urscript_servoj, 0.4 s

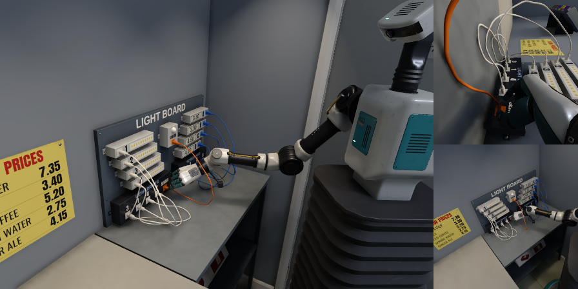R joints 22 20 69 61 -36 -102, 640 -350 53, 72 -28 -63, 49 85 19, 13, tips 17 27 124, 15 68 126, 7 43 73, -10 41 64, -22 39 59. Torso joints 457. Base. Camera 552 733 701, -8 -92 -38, -100 6 6
servoj([0.3913, 0.3538, 1.2119, 1.0640, -0.6256, -1.7784])
rq_move(220)
set_thumb([0.017, 0.027, 0.124])
set_index([0.015, 0.068, 0.126])
set_middle([0.007, 0.043, 0.073])
set_ring([-0.010, 0.041, 0.064])
set_little([-0.022, 0.039, 0.059])
set_torso([0.457])
set_base([0.000, 0.000, 0.0000])

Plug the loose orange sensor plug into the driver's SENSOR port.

servoj([0.2757, 0.3589, 1.4287, 0.9289, -0.6529, -1.5909])
rq_move(221)
set_thumb([0.016, 0.027, 0.125])
set_index([0.015, 0.067, 0.126])
set_middle([0.006, 0.044, 0.074])
set_ring([-0.010, 0.040, 0.066])
